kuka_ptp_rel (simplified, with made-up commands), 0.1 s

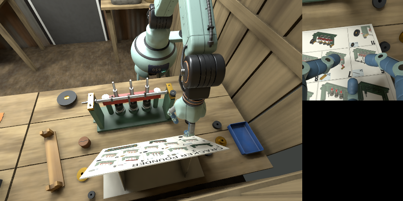R joints 6 28 79 5 62 -62, 561 -39 211, 5 6 -100, 58 81 8, 44, tips 0 -30 146, 25 15 147, -26 15 147. Torso joints 238. Base. Camera 756 -219 685, -55 14 -82, 19 98 4

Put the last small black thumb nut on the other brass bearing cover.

PTP_REL {A1 -0.06, A2 -0.01, A3 0.01, A4 -0.05, A5 -0.01, A6 0.08}
SET_base({forward 0.0, left -9.1, turn_left 0.00})
